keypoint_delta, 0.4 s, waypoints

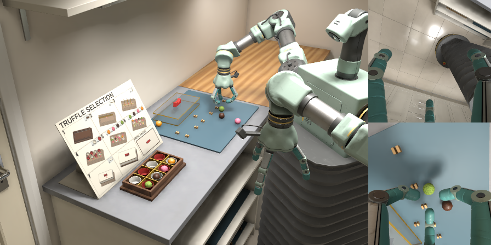R 181 877 1715, 0 100 0, 20 0 -98, 37, tips 0 -27 133, 23 13 133, -23 13 133. L 227 627 827, 0 100 0, -40 0 92, 142, tips 0 82 147, 71 -41 147, -71 -41 147. Base. Camera 1786, 0 50 87, 100 0 0

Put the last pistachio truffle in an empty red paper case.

R500539500489501500510501497t500500500i500500500m500500500 L500500500500500500500500500 B500500500
